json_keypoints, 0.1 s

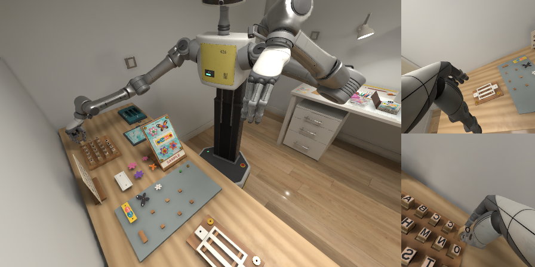R 758 -594 68, -1 0 -100, 95 -31 -1, 3, tips 16 38 134, 17 66 135, 7 48 74, -10 43 65. L 593 356 474, 0 0 -100, -100 0 0, 104, tips 9 10 133, 25 -112 135, 7 -113 135, -11 -113 131. Base. Camera 1015 451 712, -65 -43 -63, -52 85 -4
{"right": {"points": [759.1, -593.6, 188.2, 747.5, -590.0, 68.2, 769.3, -597.1, 68.1], "thumb": [16.4, 37.6, 133.8], "index": [17.4, 65.8, 135.4], "middle": [6.7, 47.7, 74.3], "ring": [-10.3, 43.3, 64.9]}, "left": {"points": [593.6, 356.1, 593.8, 531.3, 356.0, 474.0, 655.0, 356.0, 473.6], "thumb": [8.8, 9.9, 133.1], "index": [24.9, -112.5, 134.8], "middle": [6.5, -112.6, 135.3], "ring": [-11.3, -113.2, 131.3]}, "base": [0.0, 0.0, 0.000]}

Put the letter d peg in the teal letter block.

{"right": {"points": [727.9, -600.1, 212.9, 717.4, -596.8, 93.0, 736.4, -602.9, 92.8], "thumb": [17.3, 48.4, 130.2], "index": [18.8, 55.3, 132.3], "middle": [6.7, 47.7, 72.2], "ring": [-10.3, 43.9, 62.8]}, "left": {"points": [593.2, 356.0, 593.9, 531.1, 355.9, 474.1, 654.8, 355.9, 473.8]}}
